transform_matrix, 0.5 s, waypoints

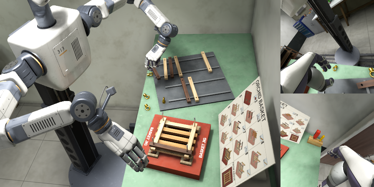R 599 -301 429, 0 0 -100, 100 0 0, 96, tips 15 -12 123, 21 106 124, 4 106 125, -13 107 122, -28 104 102. L 307 368 170, 1 -1 -100, 51 86 0, 26, tips 15 -26 125, 24 -68 125, 6 -68 125, -10 -40 66, -21 -39 60. Base. Camera 968 -679 1198, -43 57 -70, 86 49 -12
right matrix: 0.001 1.000 0.000 0.599 1.000 -0.001 0.001 -0.301 0.001 0.000 -1.000 0.429; gripper: 0.096; thumb: 0.015 -0.012 0.123; index: 0.021 0.106 0.124; middle: 0.004 0.106 0.125; ring: -0.013 0.107 0.122; little: -0.028 0.104 0.102
left matrix: -0.861 0.509 0.009 0.307 0.509 0.861 -0.006 0.368 -0.011 -0.001 -1.000 0.170; gripper: 0.026; thumb: 0.015 -0.026 0.125; index: 0.024 -0.068 0.125; middle: 0.006 -0.068 0.125; ring: -0.010 -0.040 0.066; little: -0.021 -0.039 0.060
base: 0.000 0.000 0.000

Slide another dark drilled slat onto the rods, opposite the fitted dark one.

right matrix: 0.001 1.000 0.000 0.600 1.000 -0.001 0.000 -0.302 0.000 0.000 -1.000 0.428
left matrix: -0.756 0.655 0.000 0.230 0.655 0.756 -0.004 0.482 -0.003 -0.003 -1.000 0.109; thumb: 0.015 -0.027 0.124; index: 0.024 -0.067 0.125
